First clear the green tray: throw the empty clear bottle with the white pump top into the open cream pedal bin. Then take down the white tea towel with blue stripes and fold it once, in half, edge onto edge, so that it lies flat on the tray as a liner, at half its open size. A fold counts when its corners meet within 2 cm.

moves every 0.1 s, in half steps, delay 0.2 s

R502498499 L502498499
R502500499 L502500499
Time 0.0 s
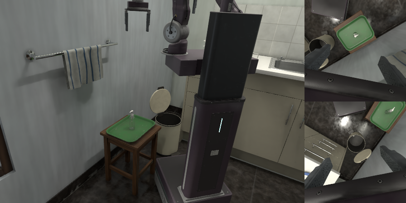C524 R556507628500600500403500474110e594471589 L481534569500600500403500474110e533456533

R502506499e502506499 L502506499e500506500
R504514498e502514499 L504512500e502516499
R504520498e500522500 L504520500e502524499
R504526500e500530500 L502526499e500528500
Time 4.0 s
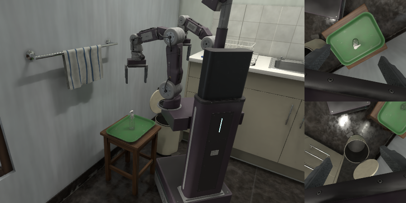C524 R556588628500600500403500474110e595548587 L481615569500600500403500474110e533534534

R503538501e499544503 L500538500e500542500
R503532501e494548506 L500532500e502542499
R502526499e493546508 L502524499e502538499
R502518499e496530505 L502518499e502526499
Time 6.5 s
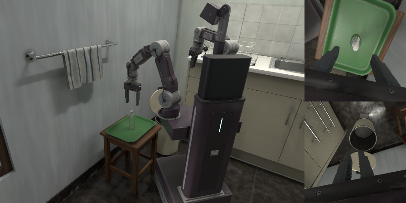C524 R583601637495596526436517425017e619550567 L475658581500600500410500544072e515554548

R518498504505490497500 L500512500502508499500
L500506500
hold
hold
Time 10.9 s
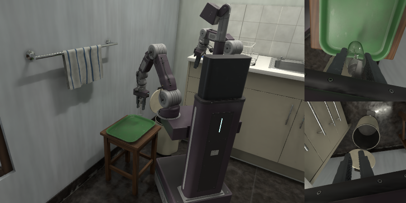C524 R589601639493595531447523418017e622549562 L492675608500600506417496555039e515561566

L560482588510502497500
L560490584508502498500
L559508577508502498500
L559528573511502499500
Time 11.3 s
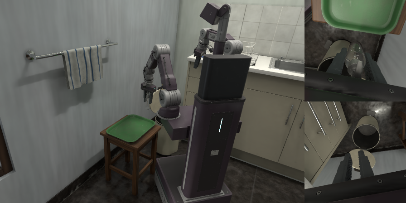C524 R589601639493595531447523418017e622549562 L503672625500599511417494556039e519562571

L559548568511500499500
L558562562508500498500
L557568560508502498500
L557570560511502499500
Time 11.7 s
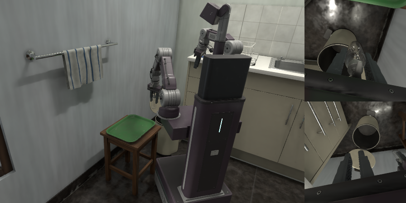C524 R589601639493595531447523418017e622549562 L516679640501599516417491556039e524569580

L557570560511500499500
L556568559511500499500
L555570557511502499500
L554572555509502500500
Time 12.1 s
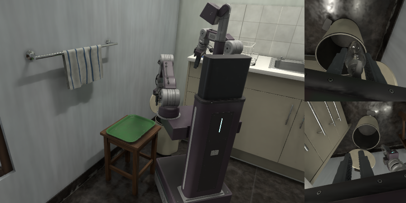C524 R589601639493595531447523418017e622549562 L530696655502597522418489556039e531585594

L551578550509502500500
L545584542511500499500
L537590532510500497500
L530592527508502498500
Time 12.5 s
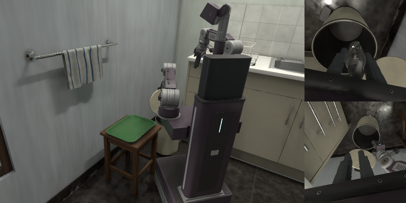C524 R589601639493595531447523418017e622549562 L539711664502596527418486556039e536597600

L527590522509502500500
L525586521509500500500
L523576517508500498500
L518564513506500499500
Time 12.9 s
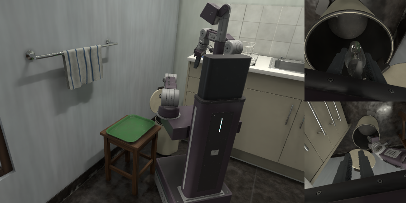C524 R589601639493595531447523418017e622549562 L547732670503595533419483556039e541622604

L511544508
L507528505503502501527
hold
L500504500502500499500
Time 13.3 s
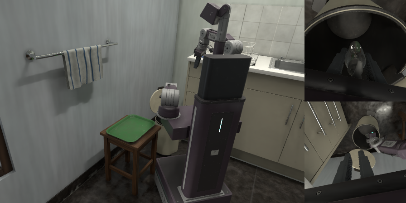C524 R589601639492595531447523418017e622549562 L550742672503594535419482555039e542634603

hold
hold
hold
hold
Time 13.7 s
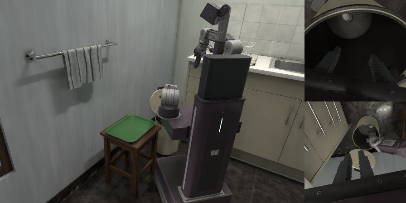C524 R589601639492595531447523418017e622549562 L550744673504593536419482556066e542636602

hold
L500496500
hold
hold
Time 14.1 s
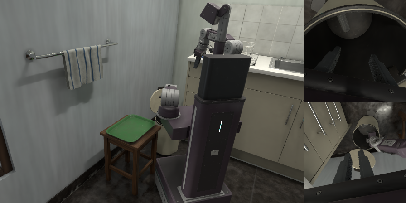C524 R589601639492595531447523418017e622549562 L550743673504593536419482555066e542636602

hold
R499496498 L499496498
R499490498e500492500 L499488498e500490500
R501482497e502482499 L500480500e500482500
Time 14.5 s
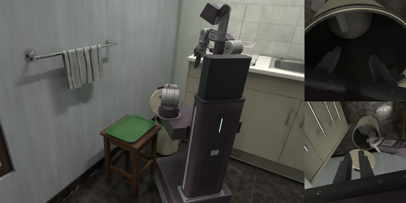C524 R589601639492595531447523418017e622549562 L550743673504593536419482555066e542636602

R501472497e502472499 L500472500e500476500
R499464498e500464500 L501464497e500468500
R500456500e500458500 L499454498e500456500
R501448497e499456503 L499448498e501448502
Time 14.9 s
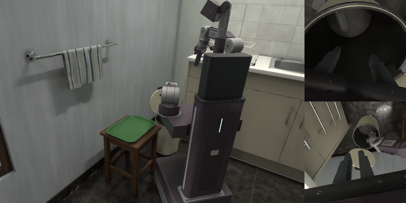C524 R589595639492595531447523418017e622544562 L550737673504593536419482555066e542630602

R501444497e499458503 L499444498e501444502
R499450498e498458501 L502450499e501452502
R499456498e500458500 L502456499e500460500
R499458498e500458500 L499458498e500462500
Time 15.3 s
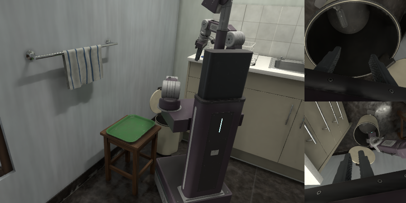C524 R589585639492595531447523418017e622537562 L550727673504593536419482555066e542621603

R499456498e500458500 L499456498e500458500
R499456498e500458500 L499456498e500458500
R499458498e500458500 L500458500e500460500
R501458497e500458500 L500456500e500460500
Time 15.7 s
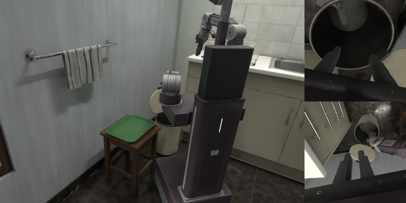C524 R589576639492595531447523418017e622528563 L550718673504593536419482555066e542612603

R501458497e502458499 L499458498e500460500
R499456498e500458500 L499456498e500458500
R499458498e500458500 L499458498e500460500
R499456498e500458500 L502456499e500458500
